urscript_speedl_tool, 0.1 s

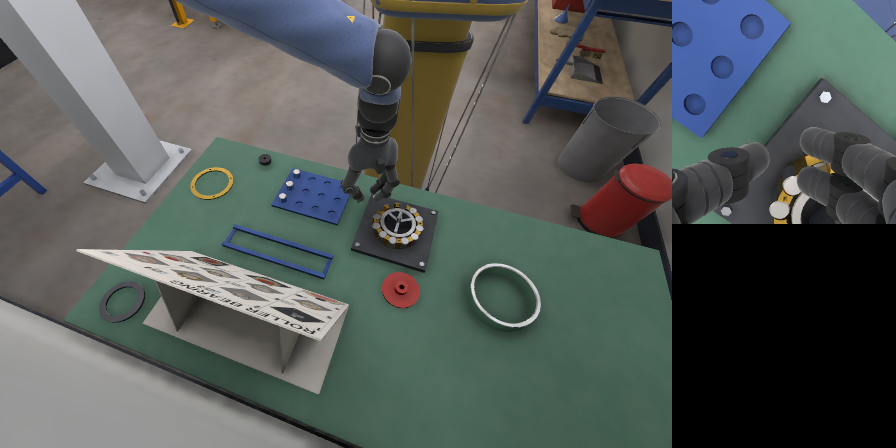R 82 617 510, 1 100 0, 96 -1 28, 20, tips 0 -22 177, 15 21 178, -15 21 178. Base. Camera 707, 0 83 56, 100 0 0

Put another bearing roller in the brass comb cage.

speedl(in_tool([0.097, -0.205, 0.027, -0.02, 0.00, 0.12]), a=5)
rq_move(221)
set_thumb([0.000, 0.000, 0.000])
set_index([0.000, 0.000, 0.000])
set_middle([0.000, 0.000, 0.000])
set_base([0.000, 0.000, 0.00])
